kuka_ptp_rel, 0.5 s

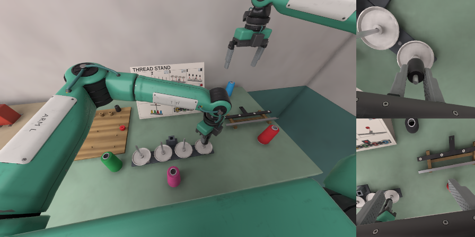R joints 131 51 -115 91 115 -98 36, 585 -352 1102, 0 0 -100, 0 -100 0, 110. L joints 97 -8 -97 97 -85 81 -46, 401 -184 865, 1 1 -100, 51 -86 0, 27. Torso joints 527. Base. Camera 133 -15 1317, 66 -11 -74, -16 -99 0

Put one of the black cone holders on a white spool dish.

R: PTP_REL {A1 -0.03, A2 -0.01, A3 -0.01, A4 -0.05, A5 0.00, A6 0.01, A7 -0.04}
L: PTP_REL {A1 -2.18, A2 -0.40, A3 -2.61, A4 -0.22, A5 -2.73, A6 -2.19, A7 0.42}
L: GRIP(16.6)
